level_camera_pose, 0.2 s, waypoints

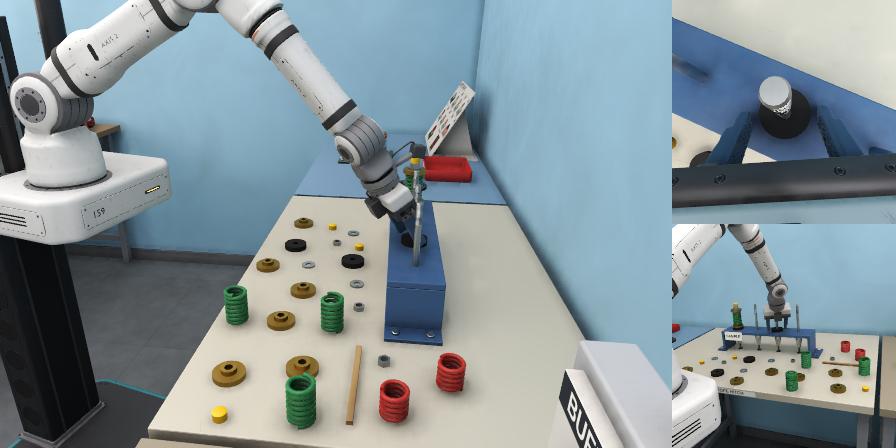R 149 384 891, 47 86 18, 36 0 -93, 64. Base. Camera 507, 0 38 92, 100 -1 0
R537596473547586518536500407064 B500500500

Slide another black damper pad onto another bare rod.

R529592473547586518536500407072 B499500500
